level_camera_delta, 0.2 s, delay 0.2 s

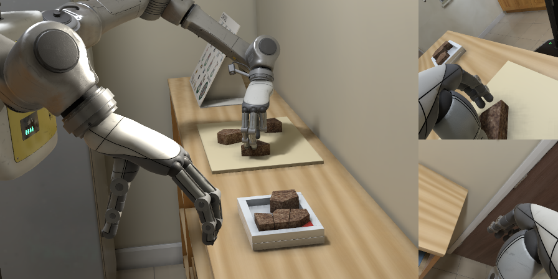R -80 337 742, 0 100 0, 99 0 -14, 104, tips 9 -10 133, 25 112 135, 7 113 135, -11 113 131. L 82 526 1671, -1 100 0, 22 0 98, 64, tips 12 -10 134, 26 -91 136, 7 -90 136, -11 -43 71. Base. Camera 1427, -2 30 95, 100 6 0

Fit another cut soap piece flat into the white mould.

R499500500500500500500 L500508500500500500486t501493500i500508500m500510500r500500500 B500500500
